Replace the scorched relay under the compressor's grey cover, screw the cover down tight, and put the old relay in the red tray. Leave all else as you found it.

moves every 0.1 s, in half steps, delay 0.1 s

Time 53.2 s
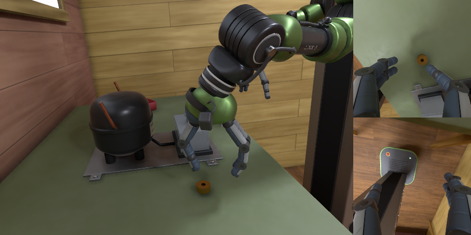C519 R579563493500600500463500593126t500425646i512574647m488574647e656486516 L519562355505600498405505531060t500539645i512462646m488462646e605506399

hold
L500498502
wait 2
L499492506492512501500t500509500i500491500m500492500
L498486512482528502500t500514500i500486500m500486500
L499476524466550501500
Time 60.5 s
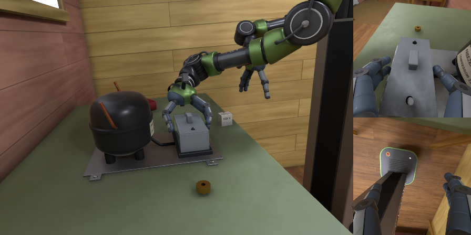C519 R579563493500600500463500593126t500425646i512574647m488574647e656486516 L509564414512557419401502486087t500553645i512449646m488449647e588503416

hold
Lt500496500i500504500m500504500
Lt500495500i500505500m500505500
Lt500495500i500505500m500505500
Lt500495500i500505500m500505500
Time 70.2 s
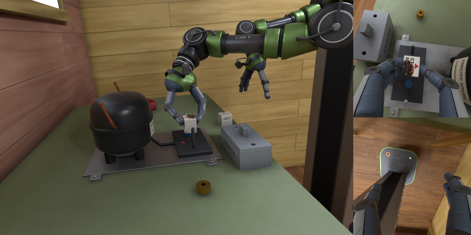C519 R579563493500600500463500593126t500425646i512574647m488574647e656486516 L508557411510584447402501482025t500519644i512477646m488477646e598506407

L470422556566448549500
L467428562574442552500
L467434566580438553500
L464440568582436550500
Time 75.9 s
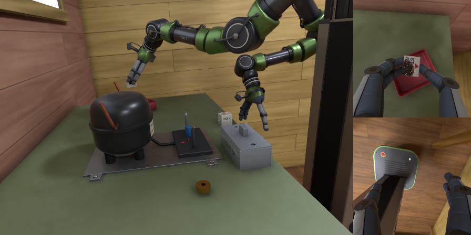C519 R579597494500600500463500593126t500425646i512574647m488574647e655517516 L455545511443582490489504599025t500519644i512477646m488477646e556507445

R500540498e502554498 L502538498e498552502
R502526498 L502522498
hold
R502504498
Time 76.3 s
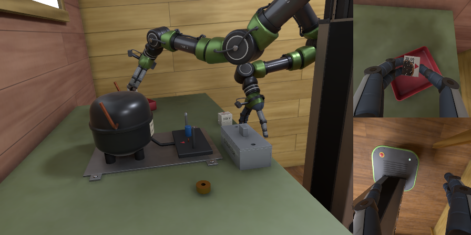C519 R579603494500600500463500593126t500425646i512574647m488574647e656525516 L455551511443582490489504599025t500519644i512477646m488477646e556515445

hold
hold
L499522504
L495546509500502500500
L497574510
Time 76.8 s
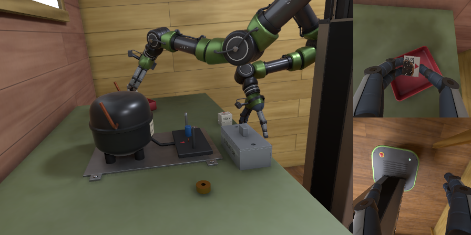C519 R579603494500600500463500593126t500425646i512574647m488574647e656526516 L455552511443582490489504599025t500519644i512477646m488477646e555516445

L499590506t500471486i500529487m500529487
L502584500
L502568498500500500500
L502542498
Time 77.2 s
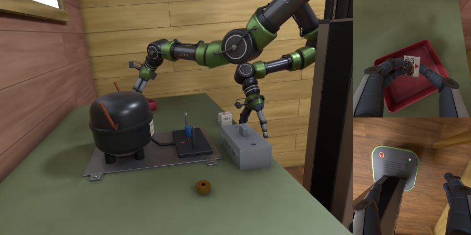C519 R579603494500600500463500593126t500425646i512574647m488574647e656526516 L454564512443582490490505599025t500519644i512477646m488477646e555515446

L502522498
hold
hold
L502502498
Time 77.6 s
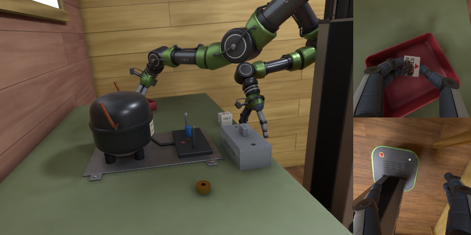C519 R579603494500600500463500593126t500425646i512574647m488574647e656526517 L454570512443582490489505599025t500520644i512477646m488477646e555514446

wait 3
Lt500478490i500522491m500522491
Lt500492498i500508498m500508498
Lt500501500i500499500m500499500
Lt500502500i500498500m500498500
L503498496t500502500i500497500m500497500
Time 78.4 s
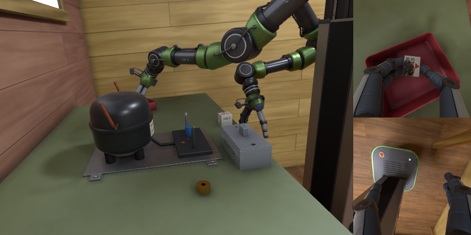C519 R579603494500600500463500593126t500425646i512574647m488574647e656526516 L454570512443582490490504599028t500521645i512477646m488477646e554514446

L503494496t500503500i500496500m500496500
L502486498t500511500i500491500m500491500
L502480498i500494500m500494500
Li500496500m500496500
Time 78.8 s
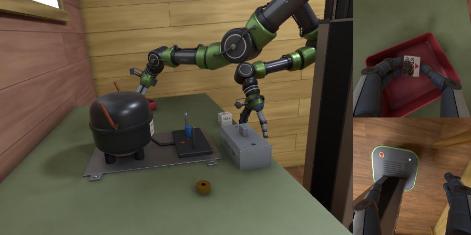C519 R579603494500600500463500593126t500425646i512574647m488574647e656526516 L454570512443582490490505599038t500527645i512471647m488471647e555515446

hold
Lt500501501
hold
hold
hold
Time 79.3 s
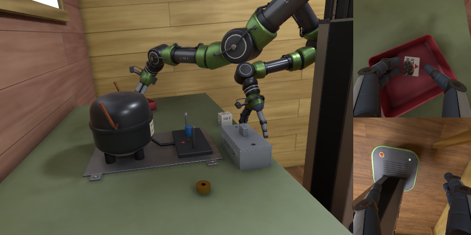C519 R579603494500600500463500593126t500425646i512574647m488574647e656526516 L454568512443582490490505599049t500534646i512468647m488468647e555515446

L502496498
R502492498 L502490498
R502482498e500484498 L502480498e500482500
R502466498e500468498 L502464498e500466500
R502450498e500452498 L502448498e498450500
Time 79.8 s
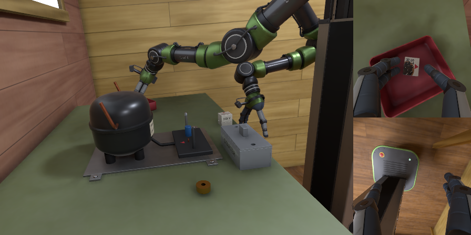C519 R579602494500600500463500593126t500425646i512574647m488574647e656525517 L454566512443582490490505599049t500534646i512468647m488468647e555515446

R502436498e500444498 L502434498e500444500
R502432498e500442498 L502430498e500442500
R502434498e500442498 L502432498e500442500
R502438498e500442498 L502438498e500442500
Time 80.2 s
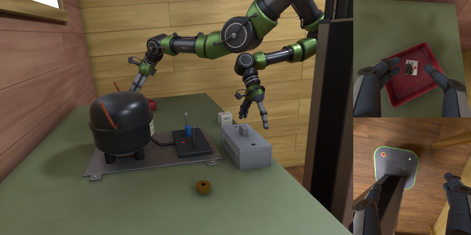C519 R579593494500600500463500593126t500425646i512574647m488574647e656517517 L454557512443582490490505599049t500534646i512468647m488468647e555507446

R502440498e500442498 L502440498e498440500
R500440498e500442500 L502440498e498440500
R502440498e500442500 L502438498e498440500
R502440498e500442500 L502438498e498440500
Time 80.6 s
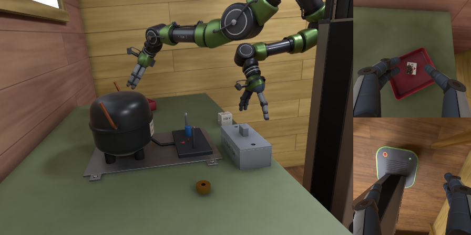C519 R579583494500600500463500593126t500425646i512574647m488574647e656508516 L454548512443582490490505599049t500534646i512468647m488468647e555498446

R502442498e500442498 L502440498e498440500
R502442498e498442498 L502440498e498440500
R502442498e498442498 L502440498e498440500
R500442498e498442498 L502440498e498440500
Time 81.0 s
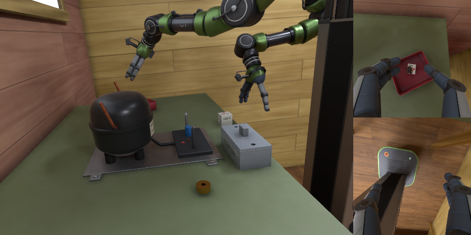C519 R579574494500600500463500593126t500425646i512574647m488574647e656499517 L454539512443582490490505599049t500534646i512468647m488468647e555489446

R502442498e498442498 L502440498e498440500
R502448498e498442498 L502446498e498440500
R502458498e496448497 L502456498e498444500
R502472498e496464499 Le498460500
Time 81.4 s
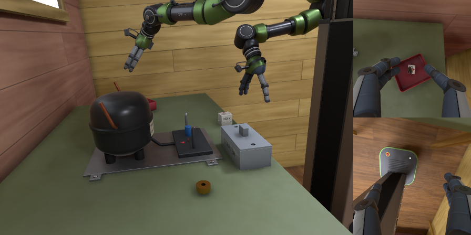C519 R579566494500600500463500593126t500425646i512574647m488574647e656490516 L454530512443582490490505599049t500534646i512468647m488468647e555480446

hold
hold
hold
hold
R502498498 L520500485502500500500
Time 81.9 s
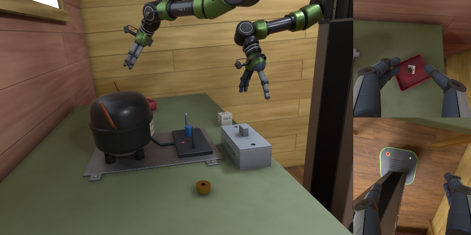C519 R579564494500600500463500593126t500425646i512574647m488574647e656486516 L454528512443582490490505599049t500534646i512468647m488468647e555475446

L541506469504498501500
L572514443508498501500
L597520424510496503500
L619524409512496504500
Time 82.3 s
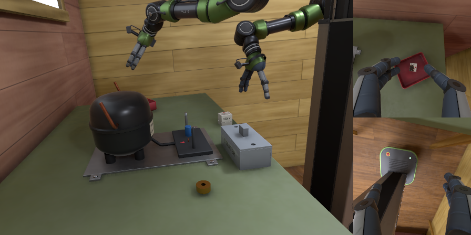C519 R579564494500600500463500593126t500425646i512574647m488574647e656486517 L458529509443582491489503599049t500534646i512468647m488468647e559481442

L631528401512494504500
L637528398510494501500
L637530396510494499500
L637528396509494495500
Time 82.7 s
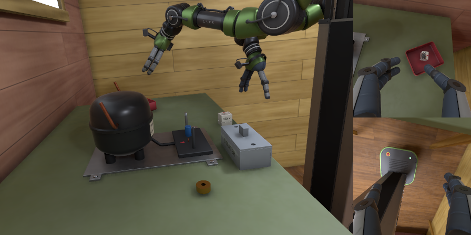C519 R579564493500600500463500593126t500425646i512574647m488574647e656486516 L477533495442581495487496599049t500534646i512468647m488468647e578498427

L637530396507494493500
L637530398503494490500
L637532398502494488500
L635534399500494486500
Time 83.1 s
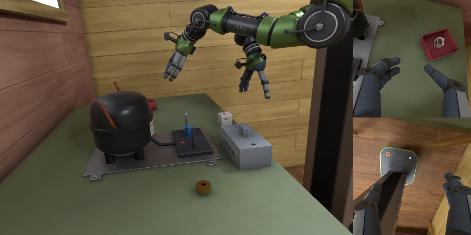C519 R579564493500600500463500593126t500425646i512574647m488574647e656486516 L498538480444583497484493598049t500534646i512468647m488468647e598506411

L635540401498494484500
L630546403495492479500
L628554405493494477500
L619560411491494477500
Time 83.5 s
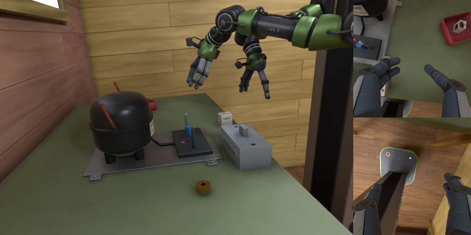C519 R579564493500600500463500593126t500425646i512574647m488574647e656486516 L518544465451587495480494598049t500534646i512468647m488468647e616506397

L608562420489494476500
L585552437491496481500
L561540454492496485500
L536524471
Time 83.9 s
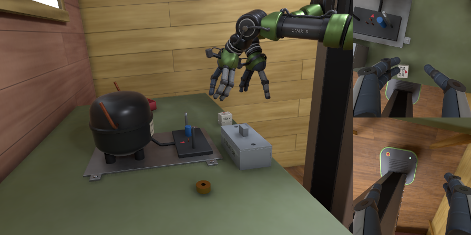C519 R579563493500600500463500593126t500425646i512574647m488574647e656486516 L536553452462592490477501597049t500534646i512468647m488468647e628504387

L520514485
L509506493498500498500
hold
hold
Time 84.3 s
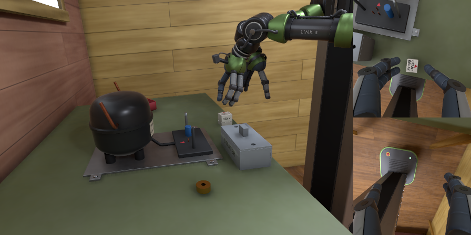C519 R579563493500600500463500593126t500425646i512574647m488574647e656486516 L541556448466593488476504597049t500534646i512468647m488468647e632502385

L500500500
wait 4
L498500502
hold
hold
hold
L502516502t500499500
L503536505500498500500t500494498i500504499m500504499
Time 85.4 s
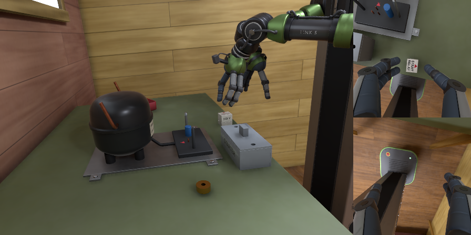C519 R579563493500600500463500593126t500425646i512574647m488574647e656486516 L540556448466593487476505597049t500534646i512468647m488468647e631503385

L505558505t500499500i500501500m500501500
L503570505t500492498i500506499m500506499
L502564502t500501501i500500501m500500501
L500552500
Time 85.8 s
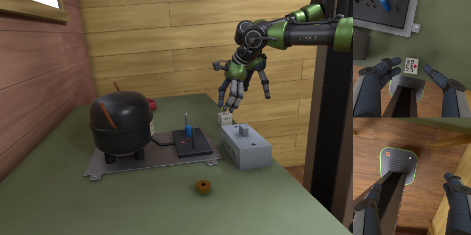C519 R579563493500600500463500593126t500425646i512574647m488574647e656486516 L541563449466593487475505597043t500530645i512470646m488470646e631503385

L500532500
L500518500i500499500m500499500
L500508500
hold
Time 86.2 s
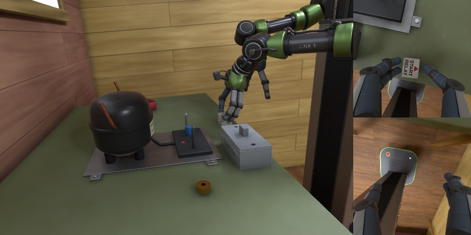C519 R579563493500600500463500593126t500425646i512574647m488574647e656486516 L541570449466593487475505597045t500531646i512470647m488470647e630503385

hold
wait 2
Lt500494500i500505500m500505500
hold
Lt500494500i500505500m500505500
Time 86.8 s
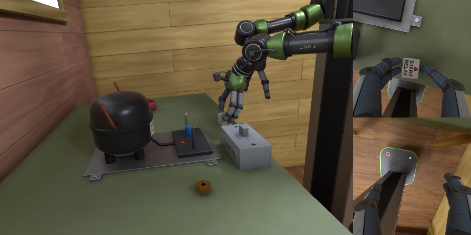C519 R579563493500600500463500593126t500425646i512574647m488574647e656486516 L541570449466593487475505597043t500530646i512470647m488470647e630503386

Lt500494500i500505500m500505500
Lt500494500i500505500m500505500
Lt500494500i500505500m500505500
Lt500494498i500505499m500505499
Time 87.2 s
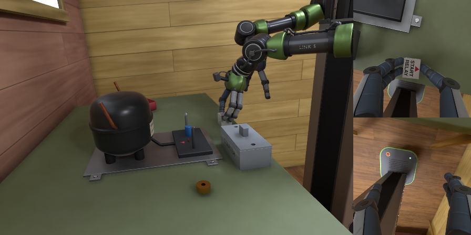C519 R579563493500600500463500593126t500425646i512574647m488574647e656486516 L541570449466593487475505597030t500523646i512476647m488476647e630503386

Lt500481492i500515495m500515495
Lt500470484i500524490m500524490
Lt500467482i500527488m500527488
L500488500t500469483
